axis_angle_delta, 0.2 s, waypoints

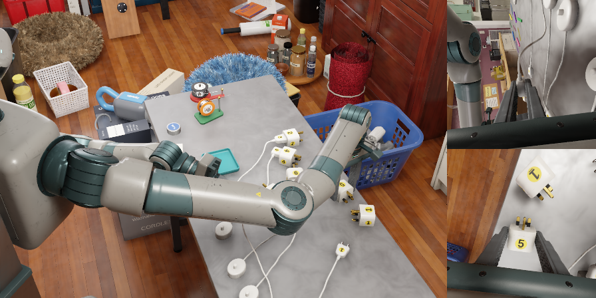R 596 -665 24, 0 0 -100, -85 53 0, 56. L 359 -487 118, 2 -96 -27, -8 27 -96, 16. Camera -546 -887 1151, 67 35 -65, 45 -89 -2

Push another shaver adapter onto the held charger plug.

right position: 0.0 0.0 -0.1; rotation: 0.20 0.22 -0.95 0.4; gripper: 3.7
left position: 0.0 0.0 0.0; rotation: -0.73 -0.36 0.58 0.1; gripper: 0.0
